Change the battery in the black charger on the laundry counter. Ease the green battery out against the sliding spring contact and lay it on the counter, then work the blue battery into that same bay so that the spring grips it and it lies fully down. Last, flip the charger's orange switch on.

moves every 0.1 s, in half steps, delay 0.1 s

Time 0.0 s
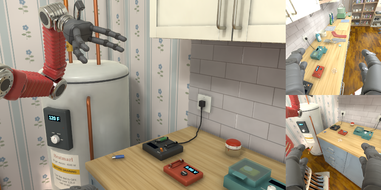C515 R467547311524541588596503473126t518426647i518574647m482574647r482426647e406585234 L474514430575542448439513422126t518574647i518426647m482426647r482574647e406556500

R498498500 L498498500
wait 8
L500500502
L506508509500496502500t500496500i500504500m500504500r500496500
L511520516499490504500t500493500i500508500m500508500r500492500
L517536527497484507500t500490500i500510500m500510500r500490500
L525548536497480509500t500490500i500510500m500510500r500490500
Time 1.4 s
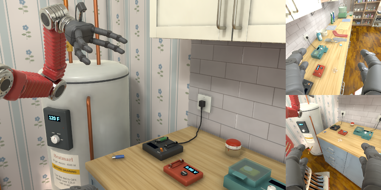C515 R467547311524541588596503472126t518426647i518574647m482574647r482426647e406585234 L476517432576543452442511419120t518568647i518432647m482432647r482568647e404559499

L531560545498476511500t500491500i500510500m500510500r500490500
L536568552498472513500t500494500i500510500m500510500r500490500
L541576558498468513500t500495500i500511500m500511500r500489500
L544580561498466513500t500494500i500511500m500511500r500489500
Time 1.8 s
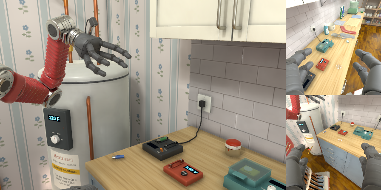C515 R467547311524541588596503472126t518426647i518574647m482574647r482426647e406585234 L482528440580548463454506411099t518558647i518443647m482443647r482557647e400565497

L544582561497466515500t500493500i500511497m500511497r500489497e462520493
L544582561497466515500t500492500i500511493m500511493r500489493
L544584563497466515500t500492500i500511489m500511489r500489489
L544580561498466513500t500492497i500510487m500510487r500490487
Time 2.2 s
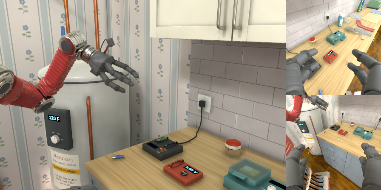C515 R467547311524541588596503472126t518426647i518574647m482574647r482426647e406585234 L492546454581555481477501403076t518550647i518458644m482458644r482542644e393570496

L544580561498466513500t500492493i500510491m500510491r500490491
R500498500 L544580561497466515500t500491489i500510495m500510495r500490495
L544580561497466515500t500491487i500510498m500510498r500490498e509488506
L546582563497466515500t500491490i500510499m500510499r500490499e516480509
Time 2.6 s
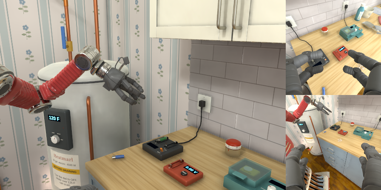C515 R467547311524541588596503472126t518426647i518574647m482574647r482426647e406585234 L501564467578563498500497400051t518538640i518471631m482471631r482529631e392571495

L546580561498468513500t500491495i500505500m500505500r500495500e522478510
L546580563498466513500t500493499i500505500m500505500r500495500e532476510
L546580561496466513500t500494500i500505500m500505500r500495500e541472511
L545578559496466513500t500495500
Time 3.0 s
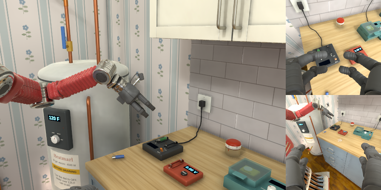C515 R467547311524541588596503472126t518426647i518574647m482574647r482426647e406585234 L511584482568572517527497404029t518526631i518481631m482481631r482519631e399565498

L545580559497468515500t500493500
L543574557498470513500
L538562550498474511500t500495500e560448507
L530552541497478509500t500500499i500502499m500502499r500498499
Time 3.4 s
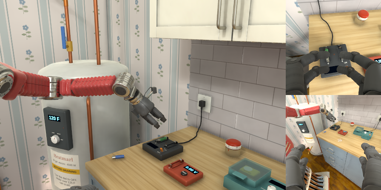C515 R467547311524541588596503472126t518426647i518574647m482574647r482426647e406585234 L520601494555578529548499413018t518519631i518484630m482484630r482516630e411556500

L522536533497482507500t500497498i500507497m500507497r500493497e540476499
L515524526499488504500t500498500i500499500m500499500r500501500e527512491
L508512513500494502500i500498501m500498501r500502501
L502504502500498500500
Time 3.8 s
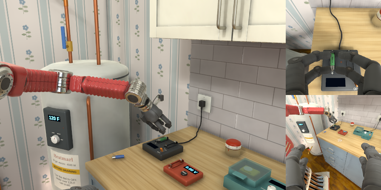C515 R467547311524541588596503472126t518426647i518574647m482574647r482426647e406585234 L525608500548581534558500418012t518516629i518488629m482488629r482512629e416553499

hold
hold
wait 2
L498494500
hold
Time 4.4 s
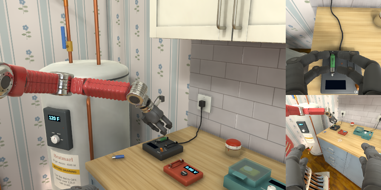C515 R467547311524541588596503473126t518426647i518574647m482574647r482426647e406585234 L525609501548581535559500419015t518516630i518485630m482485630r482515630e417555499

hold
hold
L498502500497500505500
L498504500492500512500
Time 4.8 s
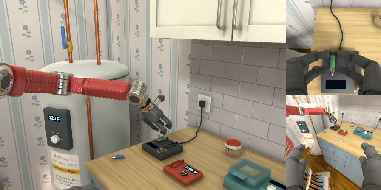C515 R467547311524541588596503473126t518426647i518574647m482574647r482426647e406585234 L525608501548581534558500419015t518516630i518485630m482485630r482515630e417555498

L498508500485500519500
L498512500482498524500
L498516500479498528500
L498518500477500531500
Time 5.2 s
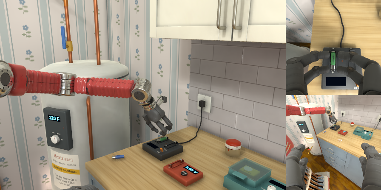C515 R467547311524541588596503472126t518426647i518574647m482574647r482426647e406585234 L524611500535590526559500419015t518516630i518485630m482485630r482515630e423557496

L498518500475500533500
L498518500477500531500
L498518500479500528500
L498518500480500526500
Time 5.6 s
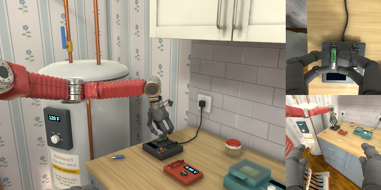C515 R467547311524541588596503472126t518426647i518574647m482574647r482426647e406585234 L523616500514599510559500419015t518516630i518485630m482485630r482515630e435563489

L498518500486498521500
L498516500490498514500
L498516500
L498512500
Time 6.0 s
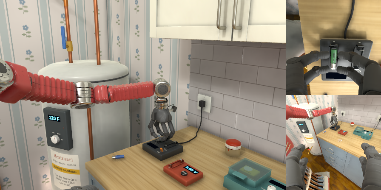C515 R467547311524541588596503472126t518426647i518574647m482574647r482426647e406585234 L523620500500600500560500420015t518516630i518485630m482485630r482515630e442564484

L498510500
L498506500
L500502500
hold
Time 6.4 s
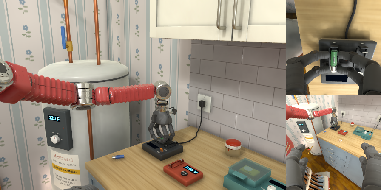C515 R467547311524541588596503472126t518426647i518574647m482574647r482426647e406585234 L523622500500600500560500420015t518516630i518485630m482485630r482515630e442565483

hold
L498502500t500498500i500501500m500501500r500499500
Lt500495500i500505500m500504500r500496500
hold
Lt500499501i500504501m500504501r500496501
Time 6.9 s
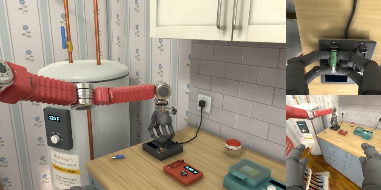C515 R467547311524540588596503473126t518426647i518574647m482574647r482426647e406585234 L523622500500600500560500420010t518513630i518487630m482487630r482513630e442565483

Lt500501500i500501500m500501500r500499500
Lt500498498i500505497m500505497r500495497
Lm500504497
Lt500497498
Lm500505497r500494497
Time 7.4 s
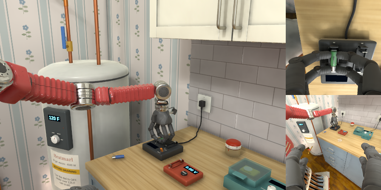C515 R467547311524540588596503473126t518426647i518574647m482574647r482426647e406585234 L523622500500600500560500420009t518513630i518488630m482488630r482513630e442565483

Lt500496498i500506497m500506497r500493497
Li500507497
Lt500495497i500508496m500507496r500492496
L498500502502500498500
L498498502505500495500t500494497i500509495m500509495r500490495
L498496502508500490500
L498496500512500486500t500493496i500511494m500511495r500489494
L498494500513500483500
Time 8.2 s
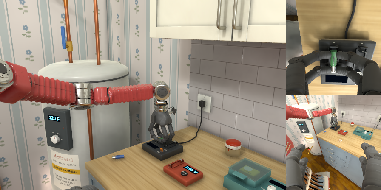C515 R467547311524541588596503473126t518426647i518574647m482574647r482426647e406585234 L523622500505600504560500420009t518512630i518488630m482488630r482512630e438565486

L498494500513500483500t500492495i500513492m500512493r500487493
L498494500511500484500
L498494500511500484500t500491494i500514491m500514492r500486492
L498494500511500484500
